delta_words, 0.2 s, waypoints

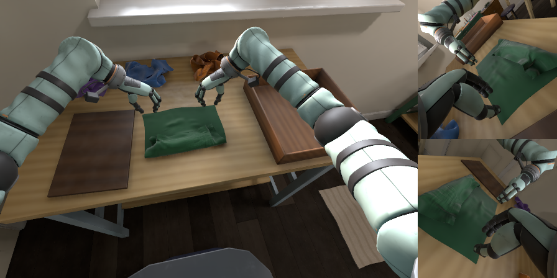R 24 442 425, -2 100 -5, -99 -3 -15, 26, tips 13 20 105, 17 59 106, 3 59 105. L -168 442 387, 4 100 -4, -98 3 -22, 26, tips 12 -20 104, 18 -59 106, 4 -59 106. Base. Camera 488, 4 84 54, 100 -5 0

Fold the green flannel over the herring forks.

R left 1 down 11 away 10 tipaway 2 open 1t500500500i500500500m500500500 L left 3 down 11 away 8 tipaway 2 tipleft 1 open 1t500500500i500500500m500501500
